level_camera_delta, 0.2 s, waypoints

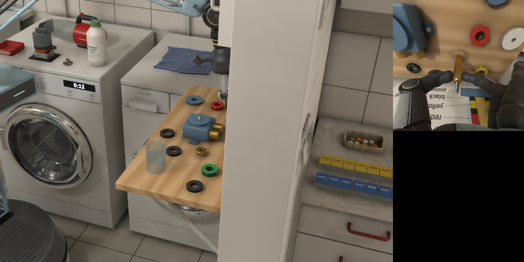R 136 759 1394, 24 97 -8, 31 0 95, 15, tips 0 -22 157, 30 121 160, 0 16 160, -30 121 160. Base. Camera 1799, 1 53 85, 100 -2 0

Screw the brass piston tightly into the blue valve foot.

R498481499500500500485t500508497i500482512m500487494r500482512 B500500500
